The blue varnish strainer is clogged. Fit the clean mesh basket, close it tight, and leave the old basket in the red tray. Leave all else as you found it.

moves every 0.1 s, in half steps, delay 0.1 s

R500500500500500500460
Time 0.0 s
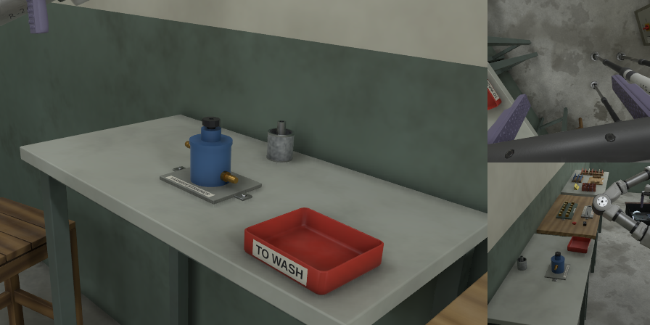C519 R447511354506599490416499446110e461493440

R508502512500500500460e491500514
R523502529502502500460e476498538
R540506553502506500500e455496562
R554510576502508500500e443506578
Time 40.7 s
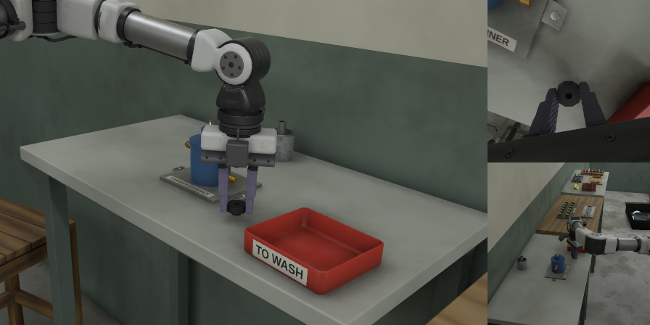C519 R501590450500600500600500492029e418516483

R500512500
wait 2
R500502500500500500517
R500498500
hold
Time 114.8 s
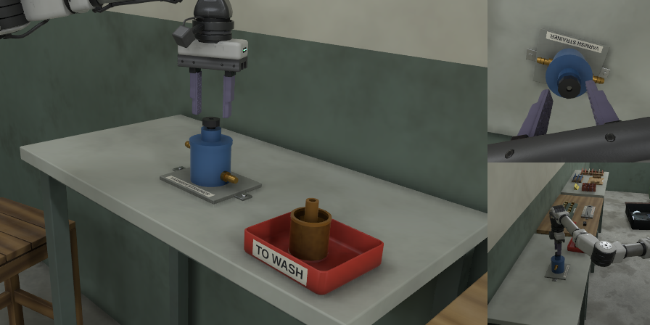C519 R489559487501600501405501530046e399517487

R489432492519500479500
R477434481519500477500
R467442471519500479500
R462452466516500481500
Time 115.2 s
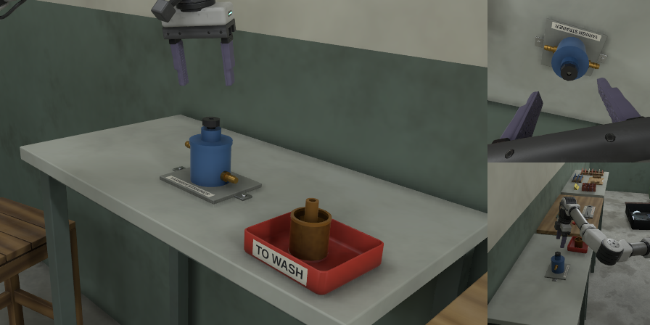C519 R486544484516598514406511531080e391511487

R469466471513500486500e454494497
R479478481508500491500
R489490492
hold
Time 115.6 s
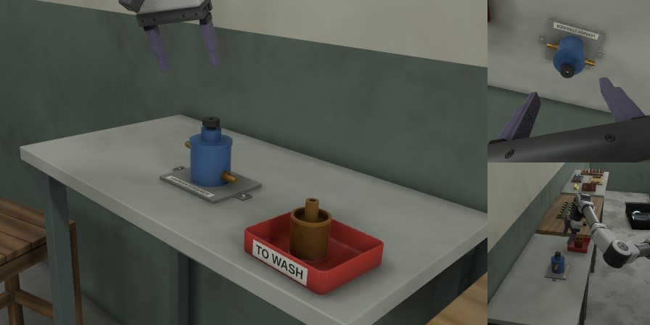C519 R480538479525594522407517532080e380508486

R500500500500500500500
hold
hold
hold
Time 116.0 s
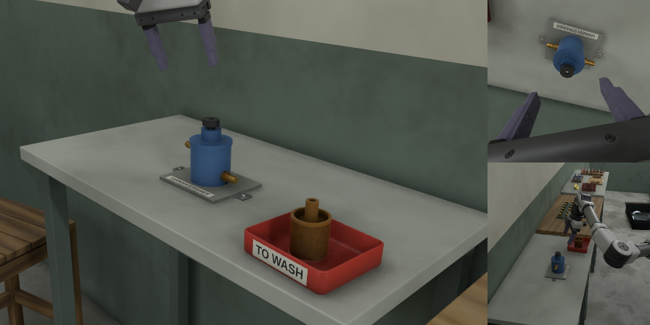C519 R480537479525594523407517532080e380508486

hold
hold
hold
hold
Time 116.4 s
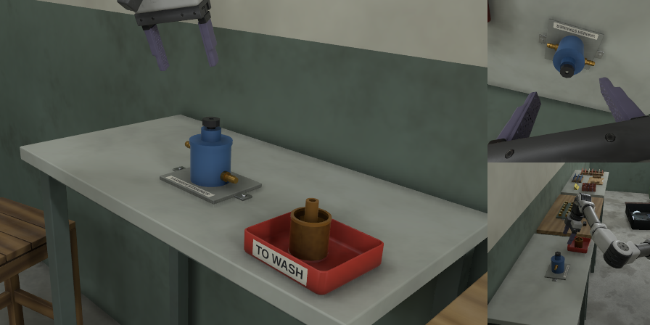C519 R480537479525594522407517532080e380508486

done
